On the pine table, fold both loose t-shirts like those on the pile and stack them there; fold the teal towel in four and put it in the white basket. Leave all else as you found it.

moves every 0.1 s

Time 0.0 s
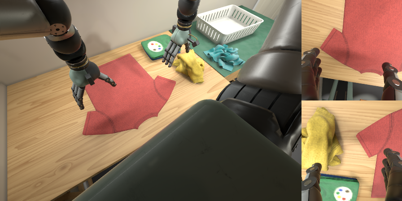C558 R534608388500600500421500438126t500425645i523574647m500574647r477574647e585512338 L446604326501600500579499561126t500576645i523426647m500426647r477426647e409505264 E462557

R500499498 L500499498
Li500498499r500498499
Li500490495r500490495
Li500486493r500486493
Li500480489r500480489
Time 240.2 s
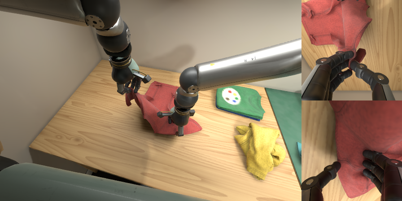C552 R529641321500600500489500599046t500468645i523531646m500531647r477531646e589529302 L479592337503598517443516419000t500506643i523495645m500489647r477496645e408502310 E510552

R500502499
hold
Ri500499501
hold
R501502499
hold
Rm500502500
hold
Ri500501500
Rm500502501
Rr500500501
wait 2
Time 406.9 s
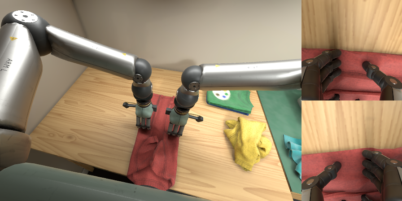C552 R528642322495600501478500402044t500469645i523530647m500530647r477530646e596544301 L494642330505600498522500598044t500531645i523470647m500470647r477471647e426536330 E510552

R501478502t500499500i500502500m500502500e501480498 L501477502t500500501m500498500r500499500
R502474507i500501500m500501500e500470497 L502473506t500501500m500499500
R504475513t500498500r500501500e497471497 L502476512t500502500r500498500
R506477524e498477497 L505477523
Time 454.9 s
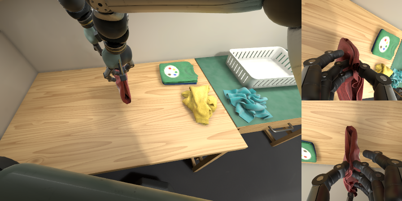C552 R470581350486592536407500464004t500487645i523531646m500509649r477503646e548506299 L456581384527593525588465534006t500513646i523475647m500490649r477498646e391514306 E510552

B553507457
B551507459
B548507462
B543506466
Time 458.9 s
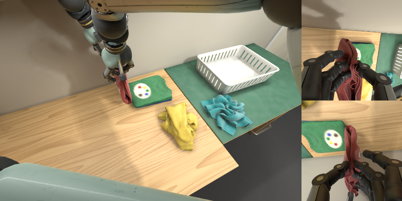C552 R469581350486592536407500464004t500487645i523531646m500509649r477503646e548506299 L456581384527593525588465534006t500513646i523475647m500490649r477498646e391514306 E510552

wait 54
R501500499 L501500499
R503505501 L504505500
R506510502 L506510501
R508512503 L508512501
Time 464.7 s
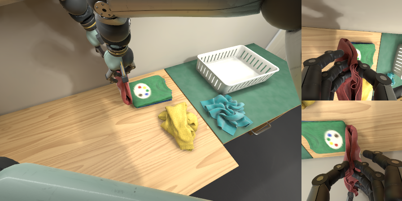C552 R470583351487592536407500464004t500487645i523531646m500509649r477502646e549507300 L457583384527593525588465534006t500513646i523475647m500490649r477498646e392515307 E510552

R509512503499500500500 L509513501500500501500
R510511503 L511512502
R513511503 L513510504
R515509504 L515507504
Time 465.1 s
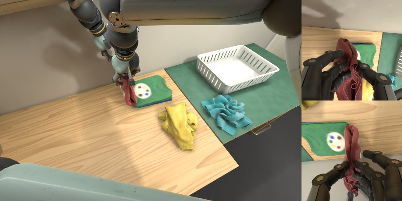C552 R475589353487593535407500464004t500487645i523531646m500509649r477502646e552510301 L463589386526593525588466534006t500513646i523475647m500490649r477498646e395517311 E510552

R517505505 L517505505
R519503505 L519503506
R521502506 L520501506
R522502507 L521502506
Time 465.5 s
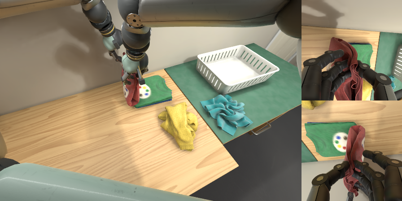C552 R482591356487593535407500464004t500487645i523531646m500509649r477502646e559511302 L469591389527593525588466534006t500513646i523475647m500490649r477498646e401517315 E510552

R521503507 L521503507
R521504506 L521504507
R520506506 L521506506
R520507506e514504500 L520507506501500500500
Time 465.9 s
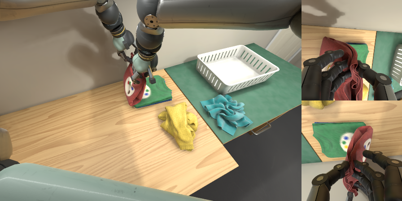C552 R491593359486593535407500464004t500487645i523531646m500509649r477502646e566513302 L478593392527593525588466534006t500513646i523475647m500490649r477498646e409518319 E510552

R519508506e513504500 L519508506
R517508505e512506501 L517508505
R517509505e512507501 L516508504
R515510504e510507501 L515509504
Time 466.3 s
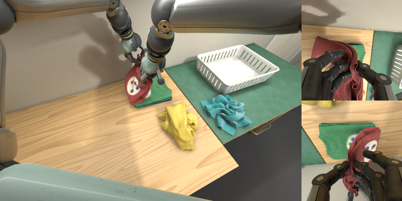C552 R499597362487593535407500464004t500487645i523531646m500509649r477502646e572515302 L486597395526593525588466534006t500513646i523475647m500490649r477498646e416520322 E510552

R513510503 L514510504
R512510503 L512510503
R512510503 L511510502
R511510503 L511509503
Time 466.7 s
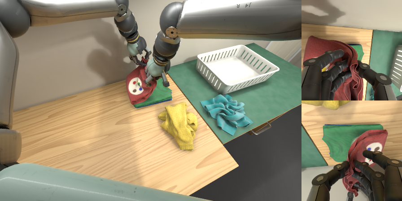C553 R505603364487593535407500464004t500487645i523531646m500509649r477502646e576518303 L492603397527593525588466534006t500513646i523475647m500490649r477498646e421522325 E510552

R510509502 L510509502
R506505501 L506505501
hold
hold
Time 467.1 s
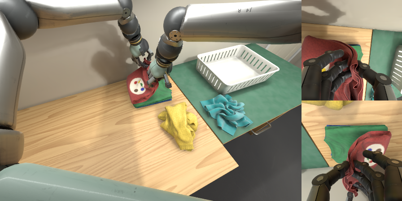C553 R506605365487593535407500464004t500487645i523531646m500509649r477502646e577519303 L494605398526593525588466534006t500513646i523475647m500490649r477498646e423524326 E510552

L499499498
hold
R501499499
hold
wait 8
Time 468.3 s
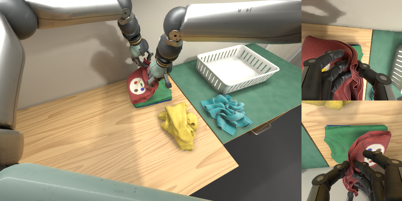C553 R506605365487593535407500464004t500487645i523531646m500509649r477502646e578519303 L494605398527593525588466534006t500513646i523475647m500490649r477498646e423524326 E510552

R496494497 L496494497
R492489495 L491488495499500500500
R489486494 L489485494
R489485493 L489486494498501501500
